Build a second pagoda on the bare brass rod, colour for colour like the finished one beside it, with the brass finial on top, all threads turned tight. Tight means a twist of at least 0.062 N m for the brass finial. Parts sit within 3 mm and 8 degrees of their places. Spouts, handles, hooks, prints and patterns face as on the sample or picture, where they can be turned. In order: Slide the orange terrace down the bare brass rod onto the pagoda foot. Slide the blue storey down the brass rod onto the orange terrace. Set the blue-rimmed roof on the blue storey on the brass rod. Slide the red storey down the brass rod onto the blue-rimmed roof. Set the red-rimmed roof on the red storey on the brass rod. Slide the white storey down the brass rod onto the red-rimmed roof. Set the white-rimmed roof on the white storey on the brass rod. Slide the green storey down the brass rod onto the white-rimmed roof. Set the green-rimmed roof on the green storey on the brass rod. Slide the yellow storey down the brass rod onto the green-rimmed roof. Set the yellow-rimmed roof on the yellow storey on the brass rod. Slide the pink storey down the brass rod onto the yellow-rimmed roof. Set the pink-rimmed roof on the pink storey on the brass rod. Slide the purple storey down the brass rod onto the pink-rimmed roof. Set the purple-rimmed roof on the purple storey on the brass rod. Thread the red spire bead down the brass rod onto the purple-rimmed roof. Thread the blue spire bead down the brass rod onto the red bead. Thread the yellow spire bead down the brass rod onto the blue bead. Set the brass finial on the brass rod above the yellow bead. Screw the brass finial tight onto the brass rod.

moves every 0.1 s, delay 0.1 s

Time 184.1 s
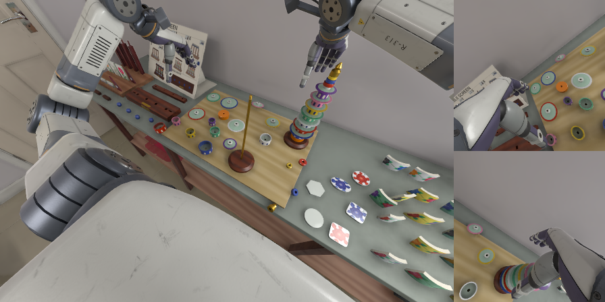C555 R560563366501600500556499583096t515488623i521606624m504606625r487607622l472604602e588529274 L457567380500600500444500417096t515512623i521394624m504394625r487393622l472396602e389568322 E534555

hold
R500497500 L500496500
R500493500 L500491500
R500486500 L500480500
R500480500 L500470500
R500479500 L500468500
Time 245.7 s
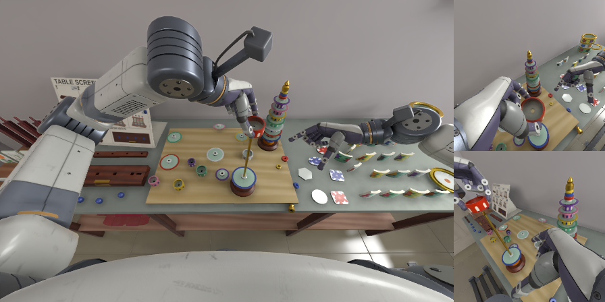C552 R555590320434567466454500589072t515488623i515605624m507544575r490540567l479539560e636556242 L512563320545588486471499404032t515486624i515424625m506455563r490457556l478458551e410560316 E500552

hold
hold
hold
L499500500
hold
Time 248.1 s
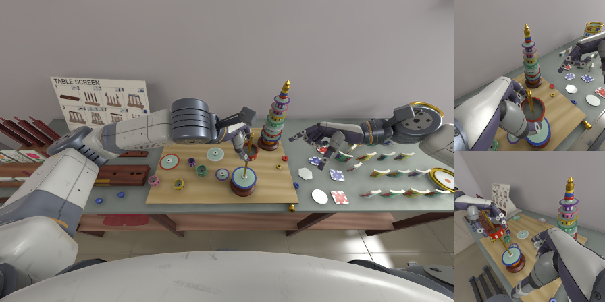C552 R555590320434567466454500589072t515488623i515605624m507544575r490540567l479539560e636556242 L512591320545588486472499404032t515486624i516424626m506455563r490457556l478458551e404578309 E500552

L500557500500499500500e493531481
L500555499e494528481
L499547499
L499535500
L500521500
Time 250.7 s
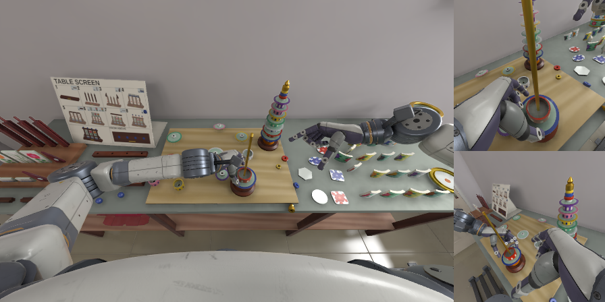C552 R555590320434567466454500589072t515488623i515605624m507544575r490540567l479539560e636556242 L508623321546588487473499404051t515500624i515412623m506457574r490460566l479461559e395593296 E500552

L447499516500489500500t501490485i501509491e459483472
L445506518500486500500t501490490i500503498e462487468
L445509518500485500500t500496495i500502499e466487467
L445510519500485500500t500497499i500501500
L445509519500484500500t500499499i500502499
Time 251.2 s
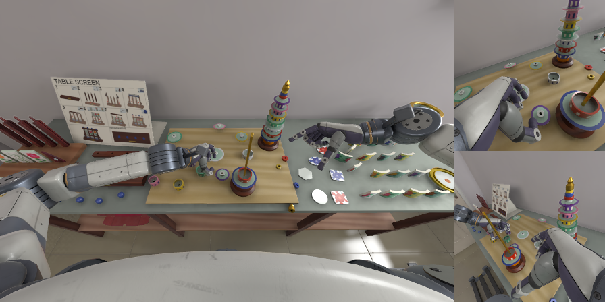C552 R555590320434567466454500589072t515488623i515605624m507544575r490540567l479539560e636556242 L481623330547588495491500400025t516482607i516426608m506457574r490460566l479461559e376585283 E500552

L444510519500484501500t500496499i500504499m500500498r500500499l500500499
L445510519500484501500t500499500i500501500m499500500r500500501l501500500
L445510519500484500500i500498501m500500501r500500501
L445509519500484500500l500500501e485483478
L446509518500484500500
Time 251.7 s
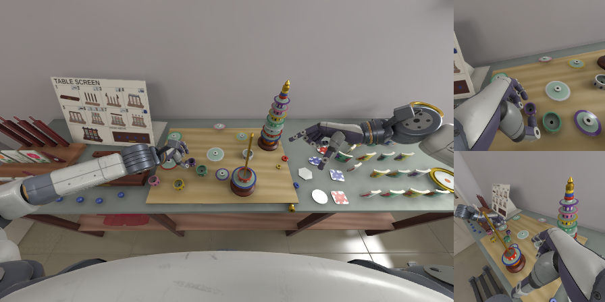C552 R555590320434567466454500589072t515488623i515605624m507544575r490540567l479539560e636556242 L454627340547588508518499402022t516479606i517428607m506457574r490460566l479461559e365578268 E500552

L449511518500485500500
L458519514500487500500
L469525510500491501500
L484525506500495501500
L494519503
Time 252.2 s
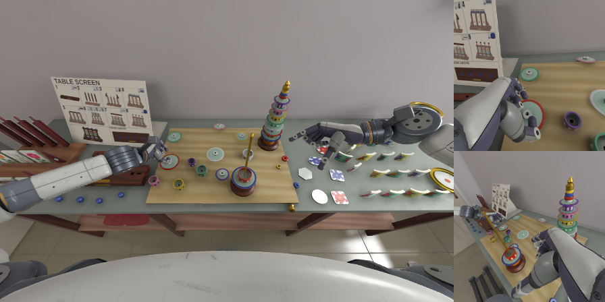C552 R555590320434567466454500589072t515488623i515605624m507544575r490540567l479539560e636556242 L431635348544588518540499408023t516480607i517426608m506457574r490460566l478461560e361574261 E500552

L500511500
hold
hold
hold
hold
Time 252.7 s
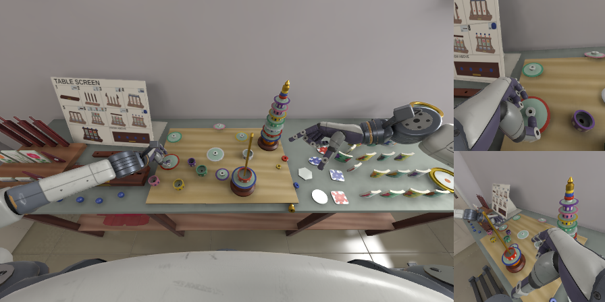C552 R555590320434567466454500589072t515488623i515605624m507544575r490540567l479539560e636556242 L429640349543588519541499409023t516480607i517426608m506457574r490460566l478461560e361576261 E500552

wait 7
L499505500t500499500i500501500
L499510501t500496499i500504499m500500499r500500498l501500499
L499515501t500498500i500502500r500500499
L500515500t501496499i501504499m500500498r500500498l500500498
L500512500t501497500i501505500m500500501r500500501l500500501
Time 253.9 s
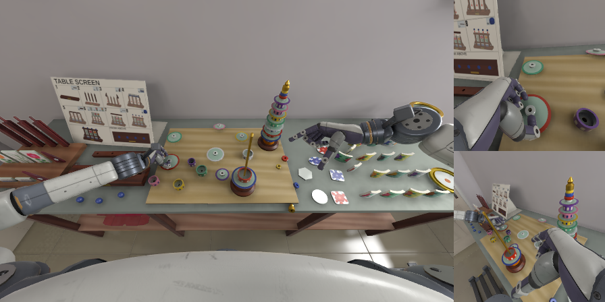C552 R555590320434567466454500589072t515488623i515605624m507544575r490540567l479539560e636556242 L429644349543588519541499409020t516477606i517429607m506457574r490460565l479461559e362578261 E500552

L500508500m500500501
Lt500498501i500504501l500500501
Lt500498500i500504500
Lt500497500i500504500
Lt500497500i500505500
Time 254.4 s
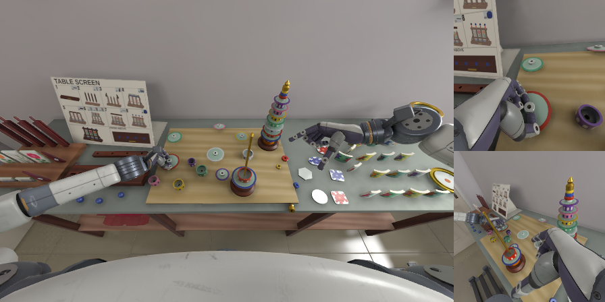C552 R555590320434567466454500589072t515488623i515605624m507544575r490540567l479539560e636556242 L429647349543588519541499409013t517474606i518435608m506457574r490460566l479461560e363580261 E500552

Lt500496500
Lt500499500i500500501
Lt500498499i500502499m500500499r500500499l500500499
Lt500496498i501505497m500500497r500500497l500500497
L500501500t501493497i502507496l501500497
Lt500496498i501506497m500500497r500500497
Lt500498499i501504498m500500497r500500497l501499498
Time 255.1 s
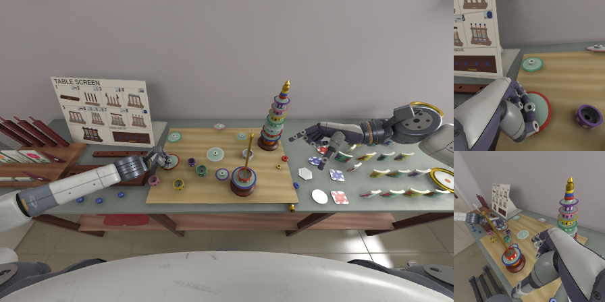C552 R555590320434567466454500589072t515488623i515605624m507544575r490540567l479539560e636556242 L429647349543588519541499409008t518470606i518438608m507457572r490460564l479461557e363580261 E500552

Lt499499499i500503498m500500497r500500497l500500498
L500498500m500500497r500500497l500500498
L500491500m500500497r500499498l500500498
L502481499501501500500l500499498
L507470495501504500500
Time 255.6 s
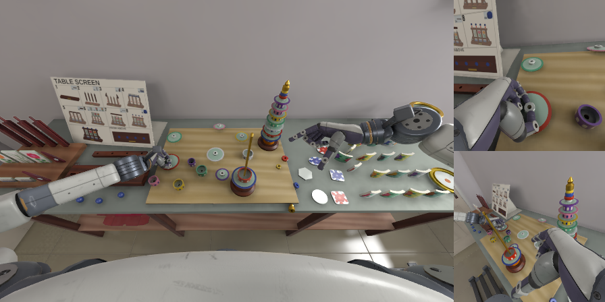C552 R555590320434567466454500589072t515488623i515605624m507544575r490540567l479539560e636556242 L429646349543588519541499409008t518470606i518437607m507457567r490460560l479460554e362579261 E500552

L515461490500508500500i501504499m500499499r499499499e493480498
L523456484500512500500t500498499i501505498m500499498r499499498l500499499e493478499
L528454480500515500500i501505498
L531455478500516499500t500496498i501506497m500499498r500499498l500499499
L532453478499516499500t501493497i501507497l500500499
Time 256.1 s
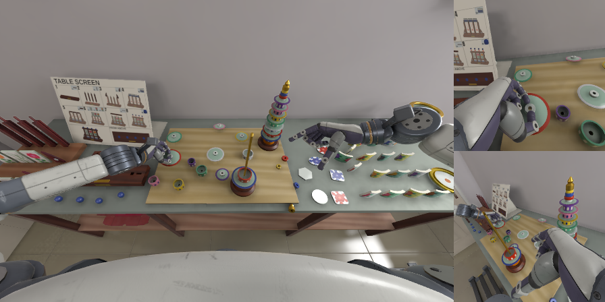C552 R555590320434567466454500589072t515488623i515605624m507544575r490540567l479539560e636556242 L437628343545588513528500404007t518470606i518439607m507456564r490458558l478459552e359570260 E500552

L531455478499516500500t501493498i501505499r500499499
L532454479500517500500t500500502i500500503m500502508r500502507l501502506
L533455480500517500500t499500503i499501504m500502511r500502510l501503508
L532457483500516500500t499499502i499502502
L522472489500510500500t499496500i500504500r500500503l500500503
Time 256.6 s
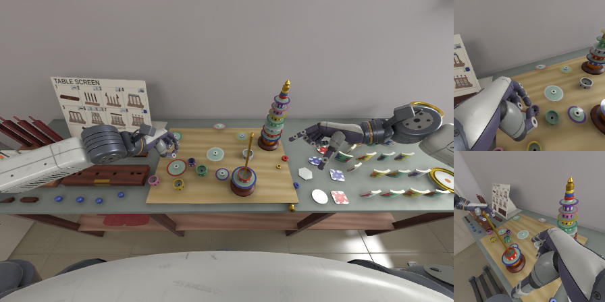C552 R555590320434567466454500589072t515488623i515605624m507544575r490540567l479539560e636556242 L453605332547588500500500400000t518464606i519445608m507457570r490460563l479461557e359565263 E500552

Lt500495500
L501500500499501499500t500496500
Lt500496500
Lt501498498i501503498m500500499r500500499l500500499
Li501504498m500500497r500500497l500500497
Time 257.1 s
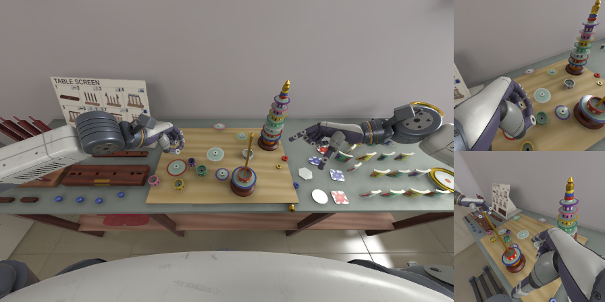C552 R555590320434567466454500589072t515488623i515605624m507544575r490540567l479539560e636556242 L459598329547588495491500400000t517460607i519448608m507457574r490460566l478461560e361565267 E500552

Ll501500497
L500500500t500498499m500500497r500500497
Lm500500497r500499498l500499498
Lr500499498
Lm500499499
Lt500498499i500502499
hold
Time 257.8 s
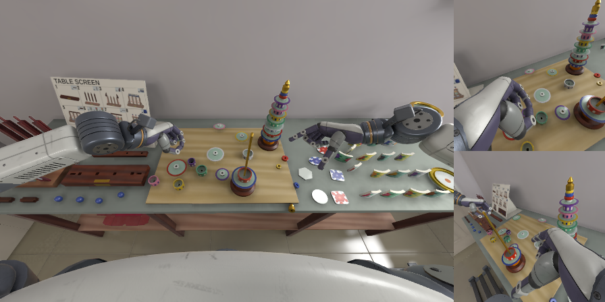C552 R555590320434567466454500589072t515488623i515605624m507544575r490540567l479539560e636556242 L459598329547588495491500400000t517460606i519449608m507456569r490459561l478460555e360565266 E500552

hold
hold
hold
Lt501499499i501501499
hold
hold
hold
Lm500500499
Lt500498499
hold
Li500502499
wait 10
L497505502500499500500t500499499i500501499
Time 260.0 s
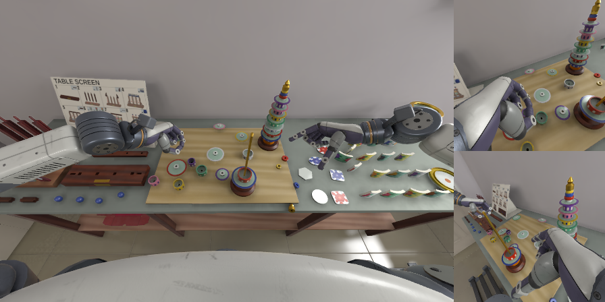C552 R555590320434567466454500589072t515488623i515605624m507544575r490540567l479539560e636556242 L459598329547588495491500400000t518461606i520449607m507456568r490459561l478460555e360565266 E500552

L493512504500497500500t499504501i499494501m500501502r500500501l501500501
L486525508500495500500t499513502i498483501m499501505r500501503l500500502
L480535512500492500500t499518501i497479500m499500506r500502503
L475544515500490500500i498484499r500501503l500500502
L473548516500489501500t500508500r500500502
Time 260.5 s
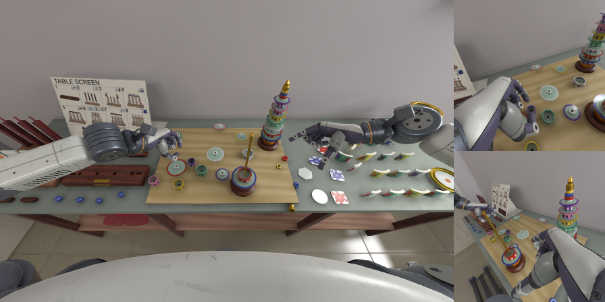C552 R555590320434567466454500589072t515488623i515605624m507544575r490540567l479539560e636556242 L453608333548588499499499400017t517475607i517430608m506457573r490460564l478460557e360566263 E500552

L472551516501489501500t500503499i499498500l500500501
L473551515501490501500
L480547512501492500500l500501501
L486542508500494500500
L494532504
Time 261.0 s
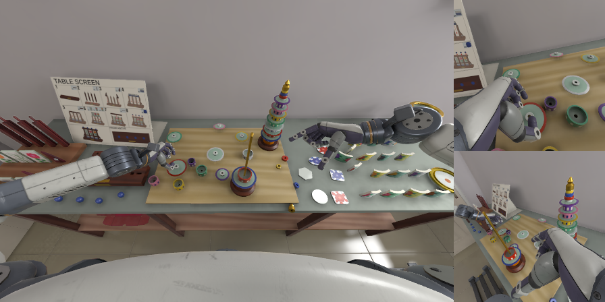C552 R555590320434567466454500589072t515488623i515605624m507544575r490540567l479539560e636556242 L441632340547588507515500401024t517480606i516426608m506456574r490460566l478460559e360572259 E500552

L497522501l501500501
L500511500
hold
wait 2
L500500500
hold
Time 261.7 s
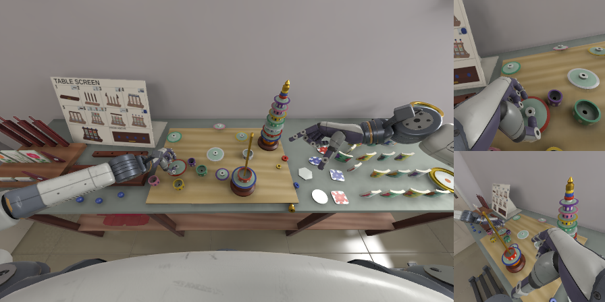C552 R555590320434567466454500589072t515488623i515605624m507544575r490540567l479539560e636556242 L440640341546588508517500401024t517480606i516426608m506456574r490460566l479461560e361576259 E500552

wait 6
L500505501t500499501e500499502
L499510501t500498500i501503499m500500499l500500499
L499514501t500497500i500504500m501500500l500501500
L500515500t500498499i500503499
L500512500t500496500i500504500m500500501
L500508500i501504500
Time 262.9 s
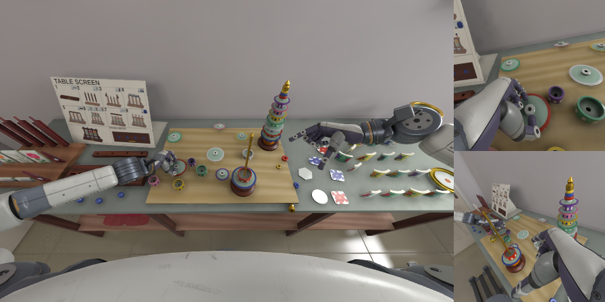C552 R555590320434567466454500589072t515488623i515605624m507544575r490540567l479539560e636556242 L439645341546588508517500401020t517478606i517430607m507456574r490460566l479461560e362578260 E500552

Li501504501l500499500
Lt501497500i501504500
Li500505500
Lt500497500i500505500
Lt500497500i499500500
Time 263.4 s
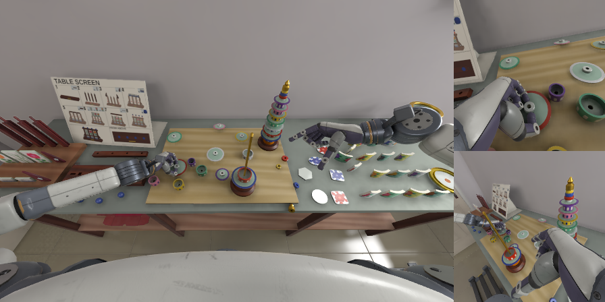C552 R555590320434567466454500589072t515488623i515605624m507544575r490540567l479539560e636556242 L439647341546588508517500401013t517473606i518435607m506456574r490460566l479461560e362579260 E500552

Lt500499500i499500500
Lt500499499i501503499m500500499l500500499
Lt500497498i501507497m500500497r500500497l500500497
Lt500494498i501508497l501500497
Lt500496499i501506498m500500497r500500497
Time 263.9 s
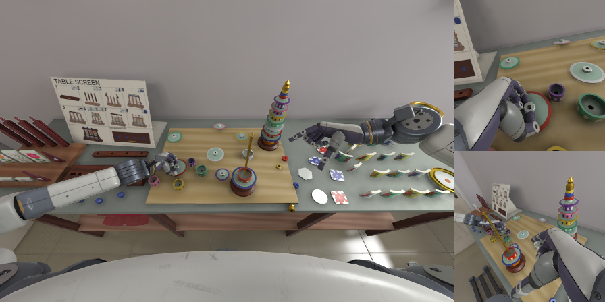C552 R555590320434567466454500589072t515488623i515605624m507544575r490540567l479539560e636556242 L439647341546588508517500401009t518471606i518437607m506456574r490460566l478461559e362579260 E500552

L500499500t500499500i501503499m500500497r500500497l501499498
L500494500t500499499m500500497l500500498
L501486500t500500499m500500497r500500497l500500498
L501474500t500498499i500505498m500500497l500500498
L502465498500501500500m500500497r500499498l500499498
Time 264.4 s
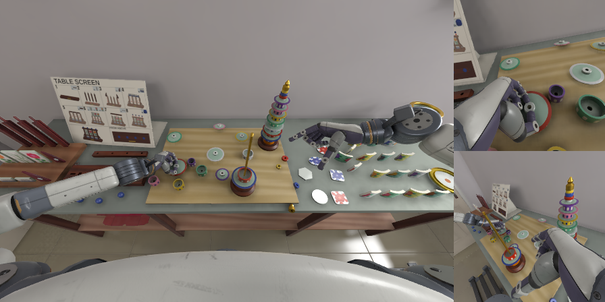C552 R555590320434567466454500589072t515488623i515605624m507544575r490540567l479539560e636556242 L439646341546588508517500401008t518470606i518438608m506456569r490460561l479460555e362578260 E500552

L504460497500502500500t500496499m500500497
L508458494500504500500t500496498i501506498m500499498r500499499l500499498
L515455489500508500500t500495498i501507497m500499498r500499498
L521452484500511500500t501494497i502508496
L526450481500513500500i502509496m500500499r499499499
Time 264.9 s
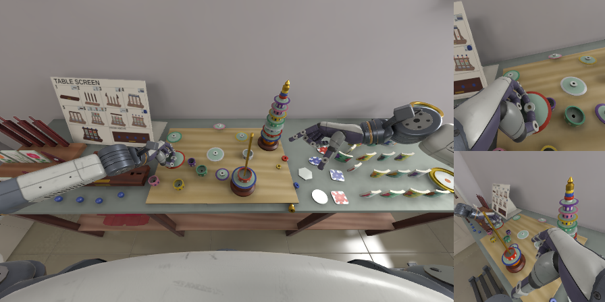C552 R555590320434567466454500589072t515488623i515605624m507544575r490540567l479539560e636556242 L443626338546588505511500401008t517470607i518438608m506455564r490459558l478459552e359570259 E500552

L528451479500514500500t501493496r499499499
L529451479500515500500l500499499e501487511
L529451480500515500500r500498499
L531451482499515500500i501509495
L533452485499515499500
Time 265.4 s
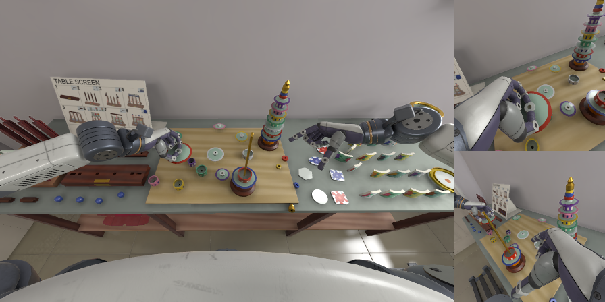C552 R555590320434567466454500589072t515488623i515605624m507544575r490540567l479539560e636556242 L454604329546589496491501400008t518470607i518438609m506455563r490458556l478458551e359564263 E500552

L537453490500516499500
L539454495500516500500
L542455501500515500500
L544457506500514500500e535489554
L547462507499513499500e540487552
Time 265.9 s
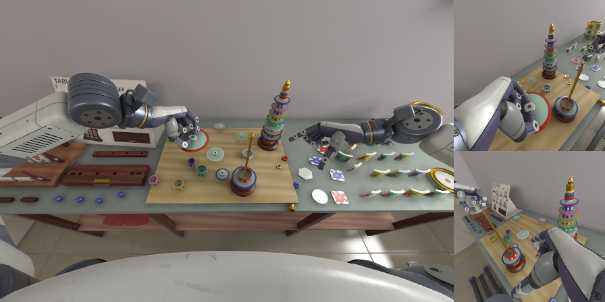C552 R555590320434567466454500589072t515488623i515605624m507544575r490540567l479539560e636556242 L474578323543589483463500407008t518470607i518438608m506455563r490457556l478458551e368562283 E500552

L550466505500512500500e543486549
L553476499500509500500e546488544
L556486493500505500500e546486538
L554496488500502499500e545490531
L549502487
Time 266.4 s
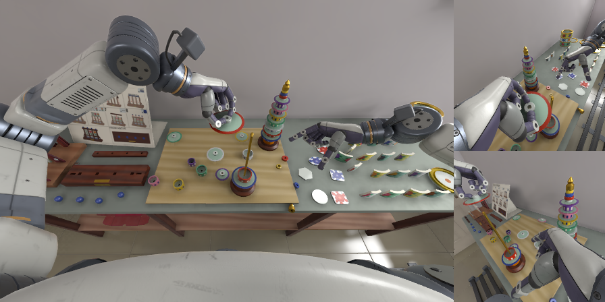C552 R555590320434567466454500589072t515488623i515605624m507544575r490540567l479539560e636556242 L496564324539589475447500415008t518470607i518438608m506455563r490457556l478458551e390555306 E500552

L532508490
L516511496
L503509499
hold
hold
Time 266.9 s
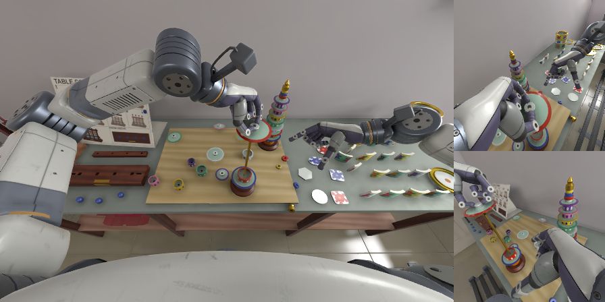C552 R555590320434567466454500589072t515488623i515605624m507544575r490540567l479539560e636556242 L513567320540588475446500416008t518470607i518438608m506455563r490457556l478458551e402555313 E500552

hold
L501500500
hold
hold
hold
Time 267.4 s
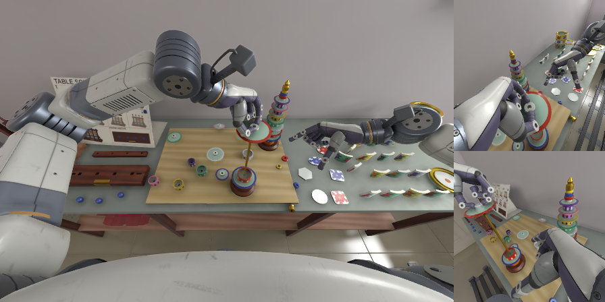C552 R555590320434567466454500589072t515488623i515605624m507544575r490540567l479539560e636556242 L513567320540588475447500415008t518470607i518438608m506455563r490457556l478458551e402555313 E500552

hold
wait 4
L499504500
L498508500
L498513500
L499515500
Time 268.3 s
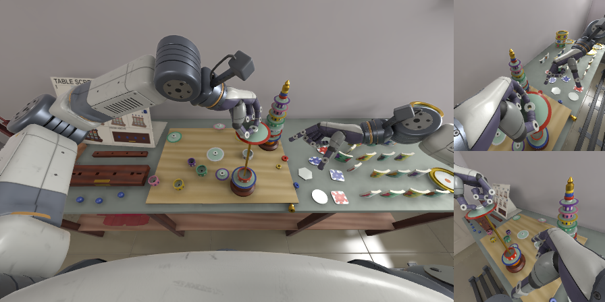C552 R555590320434567466454500589072t515488623i515605624m507544575r490540567l479539560e636556242 L513569320540588475447500415008t518470607i518438608m506455563r490457556l478458551e401556313 E500552

L500519500t500494497
L500524500
L500535500
L500544500
L500550500t500495497m500500499
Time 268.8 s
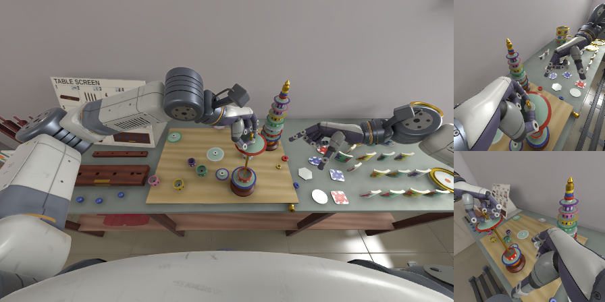C552 R555590320434567466454500589072t515488623i515605624m507544575r490540567l479539560e636556242 L513582320540588475446500416008t518470607i518438608m506455563r490457556l478458551e400563311 E500552

L500552500t499497498i501506496e495527490
L500553500t499498499i501506497m500500501r500501501l501501501
L499552500
L499551500
L500546500m500500501l500500501
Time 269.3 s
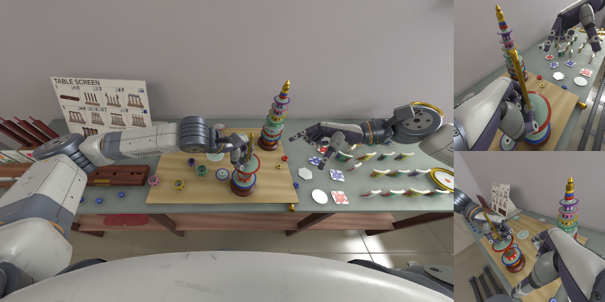C552 R555590320434567466454500589072t515488623i515605624m507544575r490540567l479539560e636556242 L513605320540588475446500416008t517470607i518438608m506455564r490457557l478459551e397578306 E500552

L500537500t500498498r500500501
L500527500t500498499i501504498
L500515500t500499500i500501500r500500499
L500507500t500501500i500499500m500500499r500500499l500500499
L500502500t500504500i500497500
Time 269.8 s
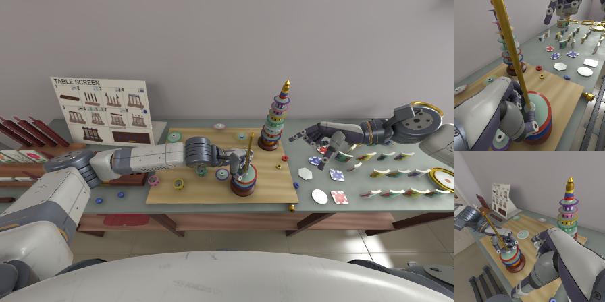C552 R555590320434567466454500589072t515488623i515605624m507544575r490540567l479539560e636556242 L513622320540588475446500416009t517470607i518438609m506455564r490458557l478459552e397587301 E500552

Lt499506501i499495499
Lt500509501i499491499m500501505r500502503l501501504
Li499493500m500500506r500502506l501501503
L500500500t500504499m500500506r500501506l501503504
Lm500500505r500501503l500501504
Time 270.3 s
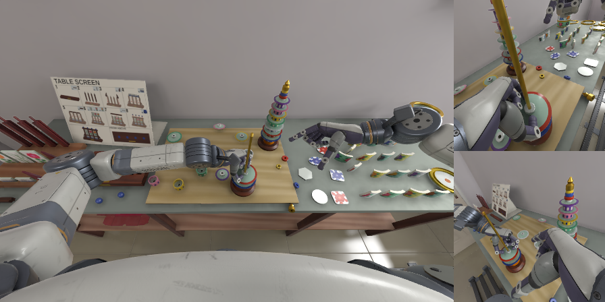C552 R555590320434567466454500589072t515488623i515605624m507544575r490540567l479539560e636556242 L513623320540588475447500415022t517479608i517428608m506456569r490460561l478460555e397587301 E500552

Lm500501504r500500502l500501504
Lt500498499m500501503r500500502
Li500501500m500500502r500500502
Lr500500502
Rt500503501i500494502 Lt500499500l501500501
R498502502500501499500t500512502i500482502 L497495502e497493502
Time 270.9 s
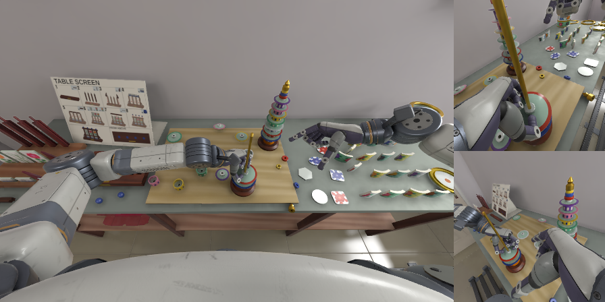C552 R555590320434567466454500589072t515488623i515605624m507544575r490540567l479539560e636556242 L513623320540588475447500415021t517478606i517429608m506456574r490460566l478461559e397587301 E500552

R495505505500503498500t500511501i500484501 L493490504
R489512511500507497500t500512500 L483481511
R483518518501511495500t500508499 L474474516
R477524523501514493500t500508500i501491500m500500499r500501499l500500499 L469464511499500498500
R474527527501516492500t500503500i500499500l501500500 L470457500497499495500
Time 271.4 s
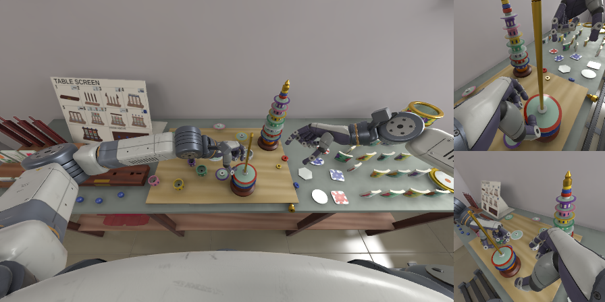C552 R550596325435571473464502593046t515505624i515588625m507544575r490540567l479539560e635561245 L505614324540588475447500415020t517478606i517429608m506456574r490460566l479461560e392581301 E500552

R473529528501517492500i500502500 L472455487495498492500
R473529528501517491500 L472457479493498489500
R472529528501517491500 L463466483492498488500
R472529529501518491500m500500501 L451477494492497488500e455480448
R472529530502518491500 L445487504493497489500
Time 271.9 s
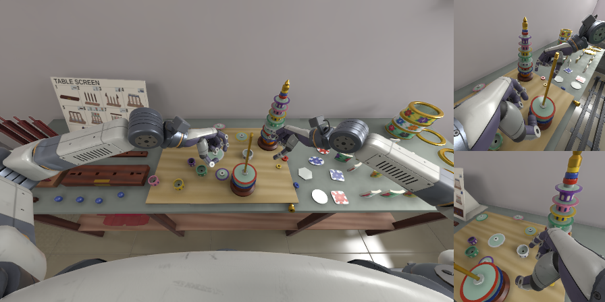C552 R537610340440579491491504600044t515507624i515587625m507544574r490541566l479539560e628578259 L489594318554578469450500414020t517478606i517429608m506456574r490460566l479461560e374571289 E500552

R472530530502518491500 L448491506494498490500
R473531529501518491500 L461494506496499492500
R475532528501517492500 L474496504497499495500
R480533522501513493500 L487498502498500497500
R487534514500509495500
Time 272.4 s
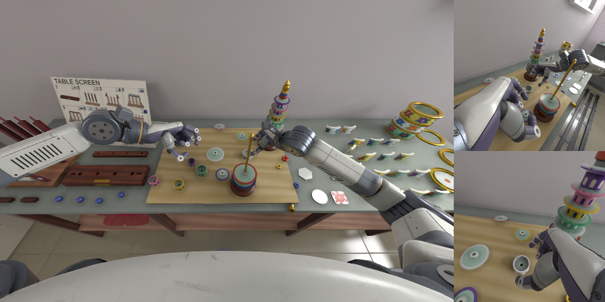C552 R525623353450586508518501598044t515507624i515588625m507544575r490541566l479539560e611598275 L471590320565568466453501412020t517478606i517429608m506456574r490460566l479461560e361565267 E500552

R494530507500505497500 L500500500
R498522502
R500512500
R500505500
hold
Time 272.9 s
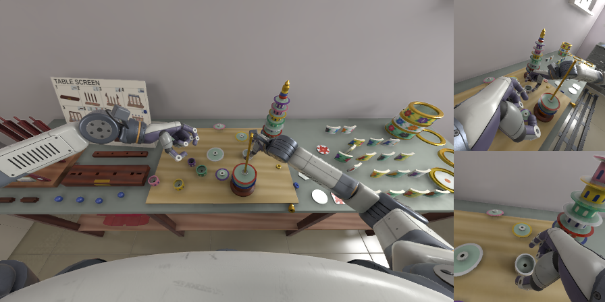C552 R521636357454588512526500597044t515507624i515588625m507544575r490541566l479539560e603606277 L469590320565567465452500412020t517478606i517429608m506456574r490460566l479461560e360564266 E500552

hold
hold
R500505500t500501500i500498500
R500510500t500506500i500493500m500500498r500500499l500500499
R499515500t500502500i500497500m500500499r500499500l499500500
R500514500t500508500i500492500m500500498r500500498l500500499
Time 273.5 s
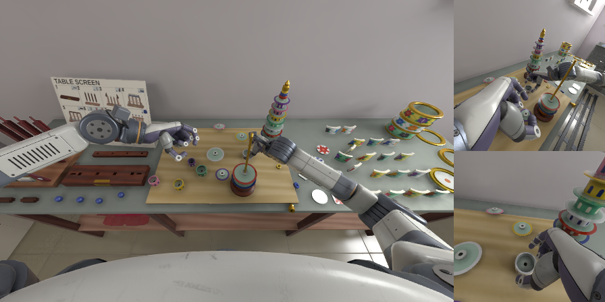C552 R521638357455588512526500597039t515510624i515583625m507544574r490541566l479539559e602606276 L469590320565567465452500412020t517478606i517429608m506456574r490460566l479461560e360564266 E500552

R500512500t500504500i500495500m500500501r500500501l500500501
R501508501500501500500i500495500r500500501
R500504500t500503500i500495500
Rt500503500i500495500
Rt500499500i499500500
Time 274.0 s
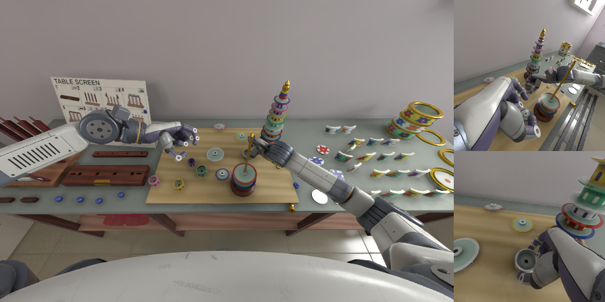C552 R521643357455588513527500596030t515515624i515577625m507544574r490540566l479539560e601608275 L469590320565567465452500412020t517478606i517429608m506456574r490460566l479461560e360564266 E500552

Rt500505499i500495499m500500499r500500499l500500499
Rt500511499i501490499m500500497r500500497l501500497
Rt501515498i502486498
Rm500500497r500500497l501500497
R500496500t501516498i502484497m500500497r500500497l501500497
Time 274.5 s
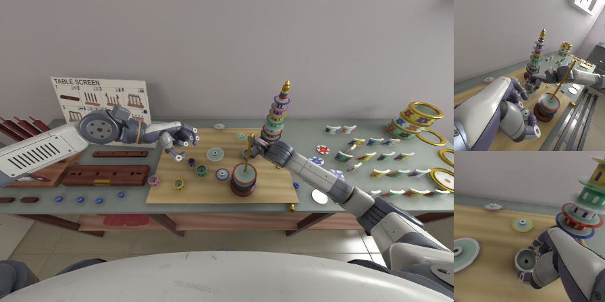C552 R521643357455588512527500596028t515516624i515575625m507544572r491540564l479539557e601608275 L469590320565567465452500412020t517478606i517429608m506456574r490460566l479461560e360564266 E500552

R500490500m500500497
R500480500500499500500m500500497r500500497l500500498e505491508
R500470499500497500500
R500460496500492500500m500500497r499500497l500500498
R500454492500487500500
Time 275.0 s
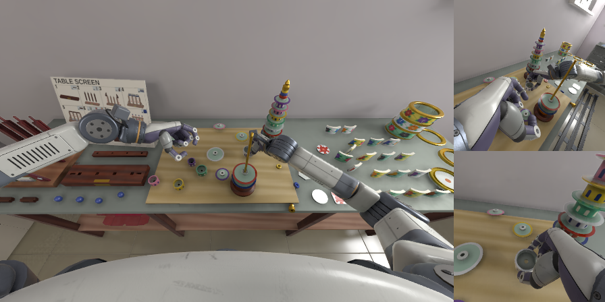C552 R521633357454588511524500597028t515516625i515575625m507544567r491540559l479539554e603605277 L469590320565567465452500412020t517478606i517429608m506456574r490460566l479461560e360564266 E500552

R500453488500482500500m500500497r500501498l500501498
R499452487500480500500
R499453487500479500500
R499453488500479500500m500501498r499501499l500501499e513470509
R499453487500479500500
